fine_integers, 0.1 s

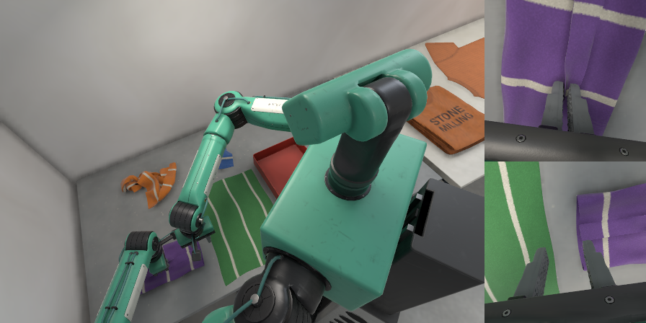R 395 154 89, 1 0 -100, 54 84 0, 40. L 490 269 20, 0 0 -100, -84 55 0, 7. Base. Camera 51 301 957, 37 -46 -80, -85 -53 -9
39526,15431,8948,8794,30074,24,4003,48971,26905,2020,-14964,27605,-48,653,0,0,0

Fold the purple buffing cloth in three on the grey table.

39517,15436,8950,8792,30074,24,4003,48656,27080,2112,-14967,27607,-45,154,8,-8,-3
